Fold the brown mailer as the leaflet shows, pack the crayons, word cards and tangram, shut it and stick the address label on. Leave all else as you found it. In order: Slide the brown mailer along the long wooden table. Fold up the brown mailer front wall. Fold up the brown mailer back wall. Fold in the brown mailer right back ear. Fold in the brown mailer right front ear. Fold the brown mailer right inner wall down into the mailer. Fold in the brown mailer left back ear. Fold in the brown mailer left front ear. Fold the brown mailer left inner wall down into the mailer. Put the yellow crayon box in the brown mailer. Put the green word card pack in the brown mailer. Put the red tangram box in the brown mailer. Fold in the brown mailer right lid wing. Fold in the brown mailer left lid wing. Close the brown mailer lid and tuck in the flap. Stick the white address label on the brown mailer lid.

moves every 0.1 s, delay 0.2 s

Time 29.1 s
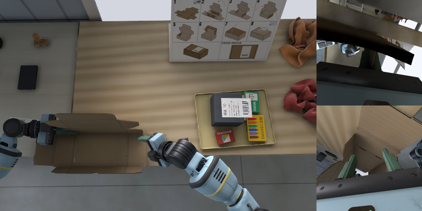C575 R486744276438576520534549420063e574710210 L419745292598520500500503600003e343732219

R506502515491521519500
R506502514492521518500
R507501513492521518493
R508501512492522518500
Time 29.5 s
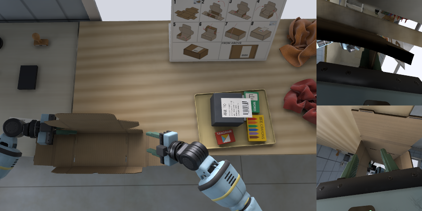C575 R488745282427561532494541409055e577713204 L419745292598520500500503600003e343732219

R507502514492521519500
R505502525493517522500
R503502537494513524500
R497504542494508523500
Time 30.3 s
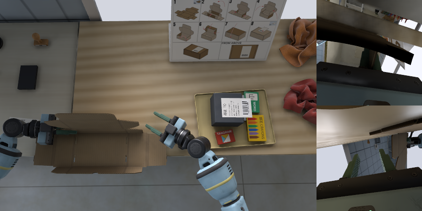C575 R487747304418525551447501415048e565731205 L419745292598520499500504600003e343732219

R484499468500487500517
R477500473499479500500
R466500485500474500500
R460501495500474500500
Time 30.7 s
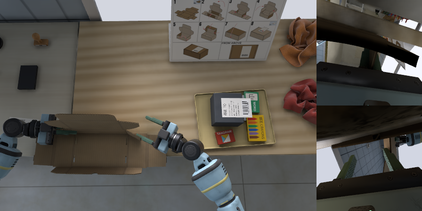C575 R479747293409523535464500407068e564732206 L420745292598520499500503600003e343732219

R461501500500477500486
R471501502500483500500
R482501503500490499469
R490501501500495499500
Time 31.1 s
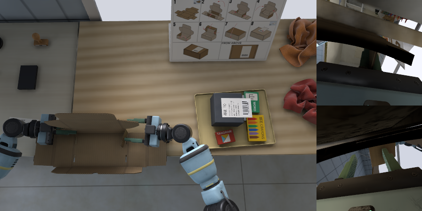C575 R464747292403523503497500400054e549732220 L419745292598520500500504600003e343732219

R494501500500498500467
R497501499
hold
hold
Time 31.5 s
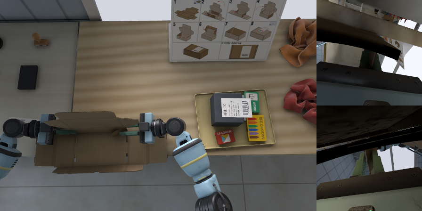C575 R460747292403523498502500400007e545732222 L419745292598520500499503600003e343732219

hold
R500500501501501500516
hold
hold
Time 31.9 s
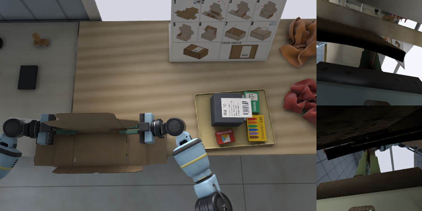C575 R461747292403523498502500400015e545732222 L419745292598520500499503600003e343732219

hold
R502500500
R512497498500502500500
R525495495500505500505
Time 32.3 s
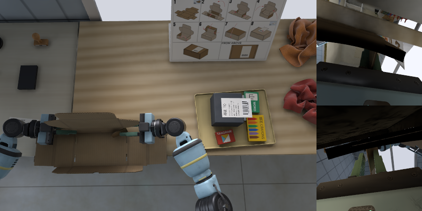C575 R461747292403523498502500400023e546732222 L419745293598520500499503600003e343732219

R535496484500509496500e541494472
R539499472498511491513e553486461
R540501462497513487500e558476455
R538502456496514485509
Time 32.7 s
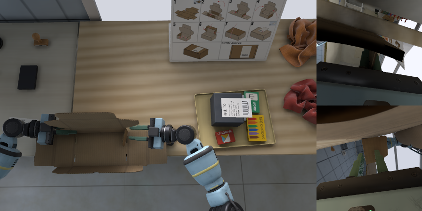C575 R474746285405530510490500401035e562729211 L419745293598520500499503600003e343732219

R532502451496513485500
R526502448497512486500
R515505443497510488500
R505508438497509490505
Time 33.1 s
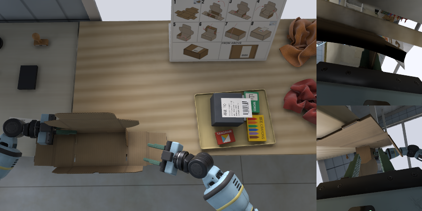C575 R489747265418550526469500405044e583712191 L419745292598520500499503600003e343732219

R495510447497506493500
R487511465498503496500
R477513485
R467514499e482548512
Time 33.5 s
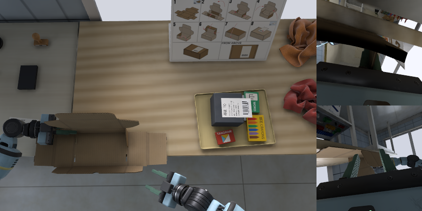C575 R488751243427560532460501408049e589702180 L419745292598520500499503600003e343732219

R465512509e472566509
R480505520500500500500e474550508
R495497529501497501512e485521514
R497494531502489505500
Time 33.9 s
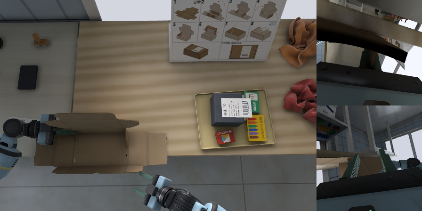C575 R476755246427560532460500408049e580723184 L419745292598520500499504600003e343732219

R492494529502482508516
R483493522502478510500
R476492512502476511500
R472492503502482510500
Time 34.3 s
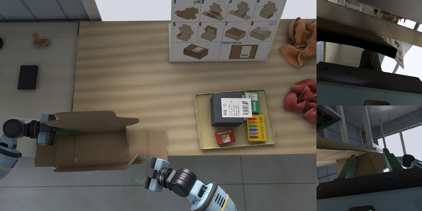C575 R473752258416552515483500402066e573728195 L419745293598520501498503600003e343732218

R472493499501491509478
R478495498501497510500
R487496499501499512460
R493496501500500514460
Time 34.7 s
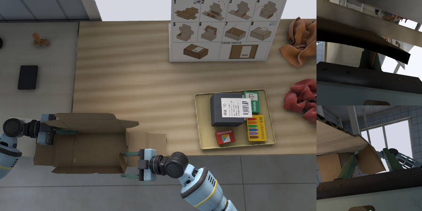C575 R462749258407538500500500400066e564735201 L419745292598520500500503600003e343732219

R496495503500500514460
R498496502500500510460
R500498502500500504463
hold
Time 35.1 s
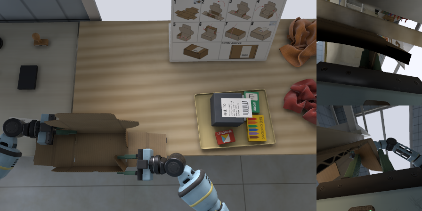C575 R460747259402520500500501400029e560741198 L419745292598520500499503600003e343732219

hold
hold
hold
R500501501500501500497
hold
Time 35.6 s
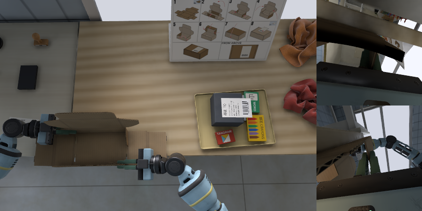C575 R460747259402519500501501400006e560741198 L419745293598520500499503600003e343732219

hold
R499501501500500500518
hold
R500500501
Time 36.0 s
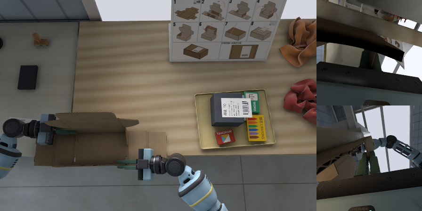C575 R460747259402519500500500400006e560741197 L419745293598520500499503600003e343732219

hold
R505498501
R517496501
R530494500500500500509
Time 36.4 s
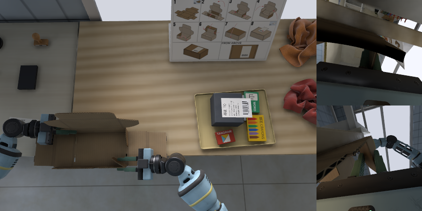C575 R460747259402519500500501400024e560741197 L419745293598520500499503600003e343732219

R538494498
R539496492500501501530
R534499483500503503500
R529503474500505505540
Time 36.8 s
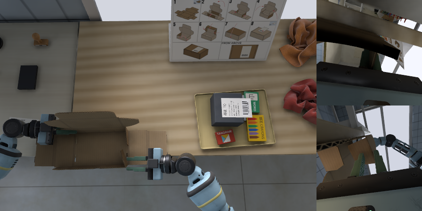C575 R473745259402519501499501400024e568737191 L419745293598520500499503600003e343732219

R525506468501507507540
R521511467501507507540
R517519472501506506540
R513527478500505505536
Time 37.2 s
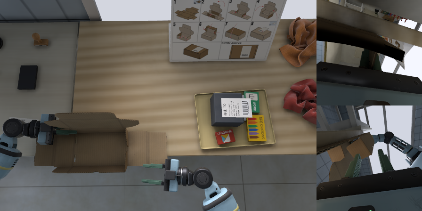C575 R486746247401511510491501400057e576734171 L419745293598520500499503600003e343732219

R509533484500504504500
R505530490500502503500e490510486
R502517496e495505496
hold
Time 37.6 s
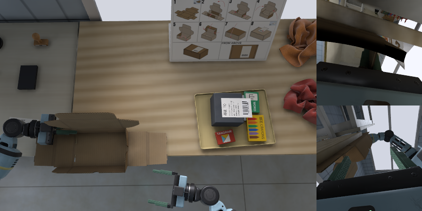C575 R491758239402504517483501401100e573737160 L419745292598520500499503600003e343732219

hold
hold
R501506513
R502509525
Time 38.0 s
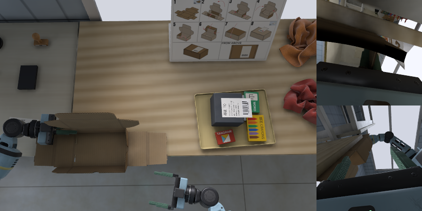C575 R491761238401504517483500401100e573738160 L419745292598520500499503600003e343732219

R503500530
R502486526500499499500
R498469515503499496500
R494457506508500492500
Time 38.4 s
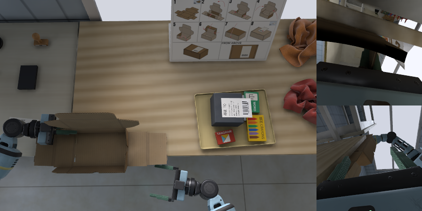C575 R492761248401504516484501401100e570740169 L419745292598520500499504600003e343732219

R485456506514502490500
R475463511518504489500
R469475516517510489500
R466483520515516492500
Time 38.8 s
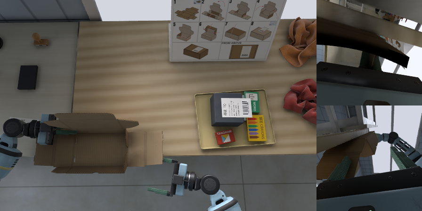C575 R488745252403513519484517403100e576733174 L419745292598519500500503600003e343732219

R467488520512512496500
R470490520510504497500
R476495523510496492500
R481498522511491485494
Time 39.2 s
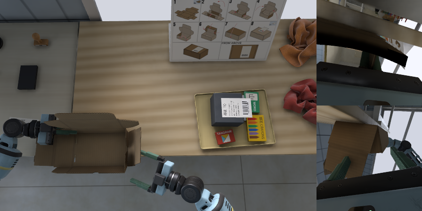C575 R473737260409517537471539412100e574733183 L419745292598519500499503600003e343732219

R485499515507485481500
R487501508501482478500
R489504504494484477500
R490507502490488476500
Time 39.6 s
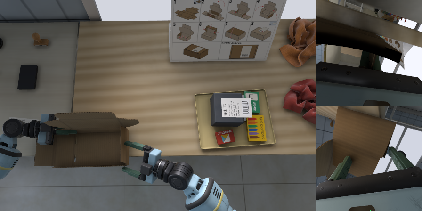C575 R465736267409533525496553415094e568731201 L419745293598519501499503600003e343732218

R492510501487493475500
R496511501487496475508
R503508500494494474500e482475534
R509505499502490473500
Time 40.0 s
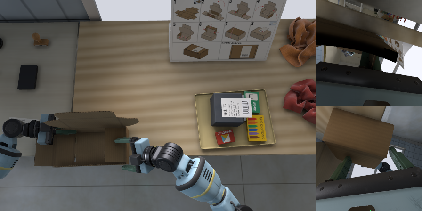C575 R462739268425566505526536411094e559722220 L419745293598520501498503600003e343732218

R510503500508489473500
R508503503512490475500
R505502506516491477500
R503502509519491479492
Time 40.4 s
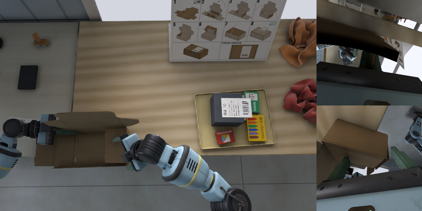C575 R465740269456590503550527418102e553712230 L419745293598520501499503600003e343732218

R501501510522492482500
R499502510525492485492
R499501510527492487500e497494504
R499501511527490488489
